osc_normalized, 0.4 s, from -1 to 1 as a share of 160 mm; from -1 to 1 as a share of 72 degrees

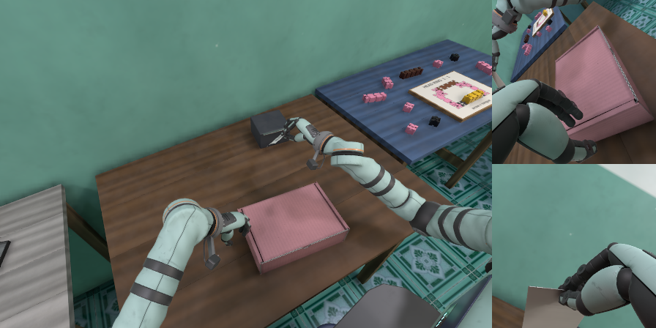R 609 -207 227, 72 21 -66, 69 -24 68, 0, tips 12 35 104, 18 41 105, 4 49 104. L 464 90 155, 0 0 -100, -5 100 0, 28, tips 13 -19 104, 18 -59 105, 3 -60 105. Base. Camera 190 229 768, 55 -37 -75, -61 -79 -5

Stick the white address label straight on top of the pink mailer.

[-0.437, 0.325, -0.030, 0.010, 0.018, -0.056, 1.00, 0.000, 0.000, 0.000, 0.000, 0.000, 0.000, 0.000, 0.000, 0.000, 0.001, 0.004, -0.001, 0.000, 0.000, 0.000, 0.31, 0.000, 0.000, 0.000, 0.000, 0.000, 0.000, 0.000, 0.000, 0.000, 0.000, 0.000, 0.000]
